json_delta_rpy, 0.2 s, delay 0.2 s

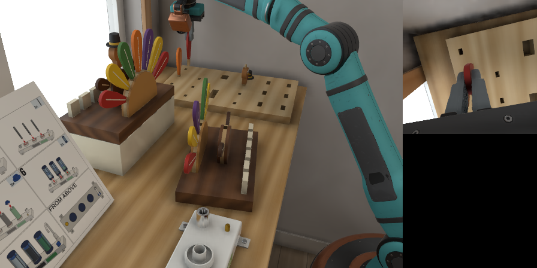R 867 -406 166, 0 -19 -98, -100 -3 0, 7. Base. Camera 395 855 554, 27 -82 -51, -95 -33 3

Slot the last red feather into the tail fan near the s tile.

{"arm": {"position": {"x": -24.9, "y": 35.8, "z": -3.1}, "rotation": {"roll": 8.3, "pitch": 1.2, "yaw": 1.0}, "grip": 0.00}}
